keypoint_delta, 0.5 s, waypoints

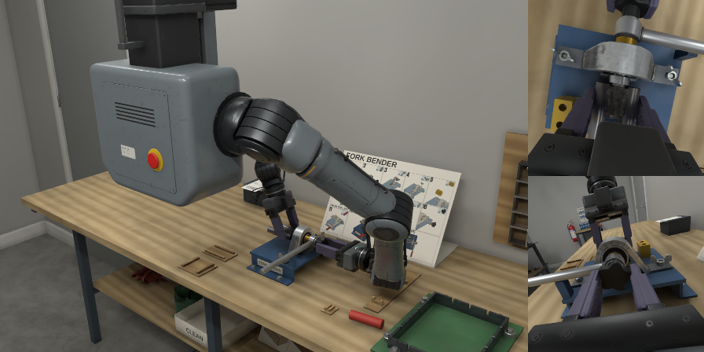R 158 733 1422, -75 1 66, 66 4 75, 40. L 55 728 1511, 29 92 -25, -66 0 -75, 59. Base. Camera 818, -1 34 94, 100 3 0

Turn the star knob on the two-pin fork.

R500501500528451532472545468 L500497499508502511492501493 B500500500
